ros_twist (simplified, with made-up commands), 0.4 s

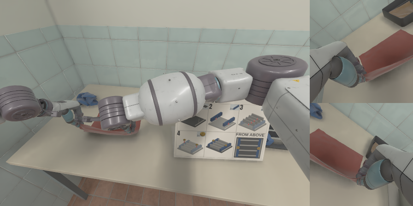R 562 166 117, -1 0 -100, 100 -2 -1, 0, tips 22 53 153, 30 66 156, 6 61 154. L 564 418 130, 0 0 -100, -100 1 0, 0, tips 20 -53 153, 29 -65 156, 5 -62 154. Base. Head 6 40. Camera 211 8 588, 76 7 -64, 10 -100 0

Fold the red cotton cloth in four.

right_twist: {linear: {x: 0.053, y: 0.002, z: -0.009}, angular: {x: -0.05, y: -0.01, z: -0.01}}
right_gripper: {position: 0.000}
right_thumb: {thumb_x: 0.000, thumb_y: 0.000, thumb_z: 0.000}
right_index: {index_x: 0.000, index_y: 0.000, index_z: 0.000}
right_middle: {middle_x: 0.000, middle_y: 0.000, middle_z: 0.000}
left_twist: {linear: {x: 0.056, y: 0.004, z: -0.010}, angular: {x: 0.00, y: 0.00, z: 0.00}}
left_gripper: {position: 0.000}
left_thumb: {thumb_x: 0.000, thumb_y: 0.000, thumb_z: 0.000}
left_index: {index_x: 0.000, index_y: 0.000, index_z: 0.000}
left_middle: {middle_x: 0.000, middle_y: 0.000, middle_z: 0.000}
cmd_vel: {linear: {x: 0.000, y: 0.000}, angular: {z: 0.000}}
head: {pan: 0.00, tilt: 0.00}
